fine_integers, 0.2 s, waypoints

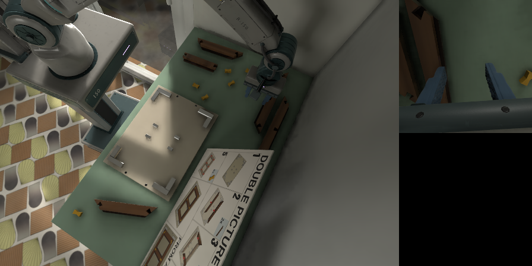R 678 146 892, -1 1 -100, -100 7 1, 54. Base. Camera 639 -255 1522, -14 30 -94, 92 40 -1
67794,14612,89236,21416,-22981,-128,5369,0,0,0

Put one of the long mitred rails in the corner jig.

70549,15799,89236,21434,-22955,-96,4769,5,0,-2
